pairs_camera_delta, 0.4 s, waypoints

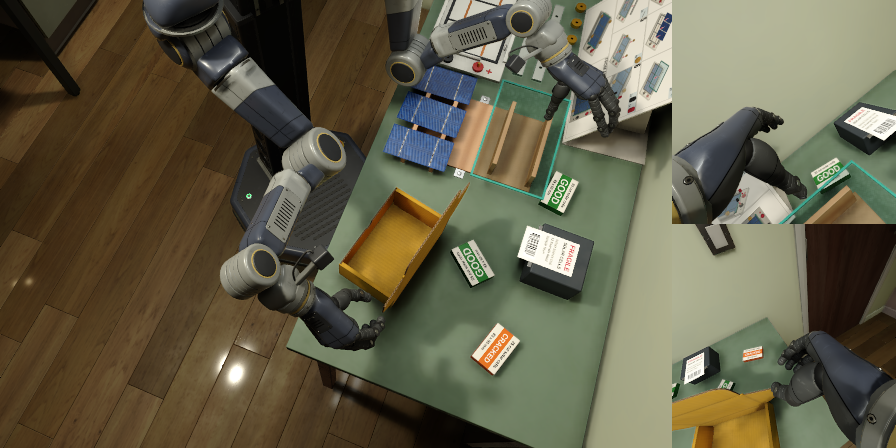R 59 145 923, 61 -9 79, 40 89 -21, 28, tips 15 25 124, 21 68 126, 4 68 125, -12 69 122, -28 71 109. L 482 -203 1099, 24 66 71, -73 -36 58, 96, tips 15 12 123, 21 -106 124, 4 -106 125, -13 -107 122, -28 -104 102. Base. Camera 1967, -1 -38 -93

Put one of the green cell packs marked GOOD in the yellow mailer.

R: position x=+0 y=+0 z=+0 grip=-1 thumb thumb_x=+0 thumb_y=+0 thumb_z=+0 index index_x=+0 index_y=-1 index_z=+0 middle middle_x=+0 middle_y=+0 middle_z=+0 ring ring_x=+0 ring_y=+0 ring_z=+0 little little_x=+0 little_y=+0 little_z=+0 | L: position x=+9 y=+33 z=+32 rotation rx=+9.3 ry=+14.4 rz=+22.4 index index_x=+0 index_y=+0 index_z=+0 middle middle_x=+0 middle_y=+0 middle_z=+0 | base forward=+0 left=+0 turn_left=+0.0
